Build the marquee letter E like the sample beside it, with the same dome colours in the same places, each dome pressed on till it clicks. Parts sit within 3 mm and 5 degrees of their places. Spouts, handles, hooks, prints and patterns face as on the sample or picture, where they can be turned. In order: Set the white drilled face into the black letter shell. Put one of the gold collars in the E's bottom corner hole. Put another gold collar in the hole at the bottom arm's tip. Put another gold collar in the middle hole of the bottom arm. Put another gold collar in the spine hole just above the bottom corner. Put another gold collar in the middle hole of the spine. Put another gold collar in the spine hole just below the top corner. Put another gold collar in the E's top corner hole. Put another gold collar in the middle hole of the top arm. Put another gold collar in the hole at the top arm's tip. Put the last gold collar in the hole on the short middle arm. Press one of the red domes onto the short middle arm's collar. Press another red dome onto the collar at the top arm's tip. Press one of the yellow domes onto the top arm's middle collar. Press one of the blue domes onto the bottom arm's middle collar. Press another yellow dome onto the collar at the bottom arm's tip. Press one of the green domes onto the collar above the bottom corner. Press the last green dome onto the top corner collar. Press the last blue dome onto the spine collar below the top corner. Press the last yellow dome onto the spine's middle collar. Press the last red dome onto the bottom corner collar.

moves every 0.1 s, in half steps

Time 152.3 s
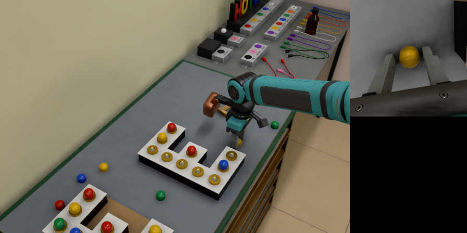C541 R549731475500600499446499416041

hold
R500496497502500501472
hold
hold
hold
R500492497
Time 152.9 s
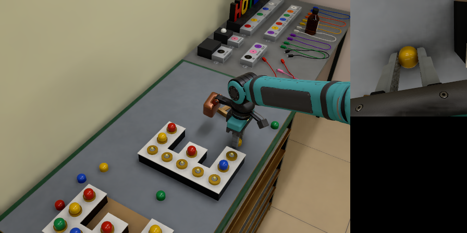C541 R549731475499600500446500416027

R497470490
R494442481
R486420452
R476414425
R465426400
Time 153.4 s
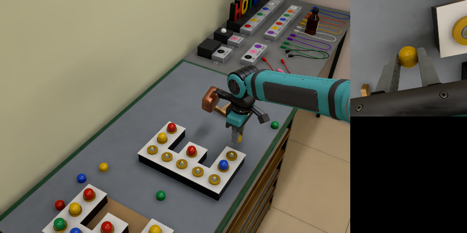C541 R547720469499600500446500416027

R462446393
R469482410
R481510439
R490518470
hold
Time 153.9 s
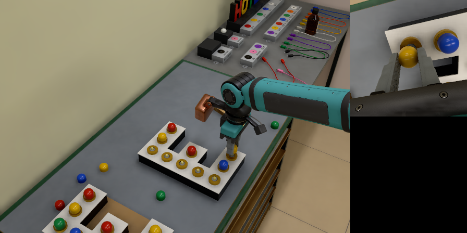C541 R541716451500600500446500416027

hold
hold
R501504498
R501512498
R500516497
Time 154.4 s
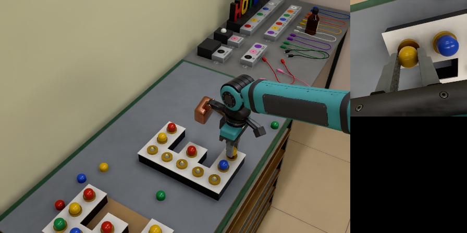C541 R541717451499600500446500416027

R501514498
R501512498
R501512498
R501514498
R500518500
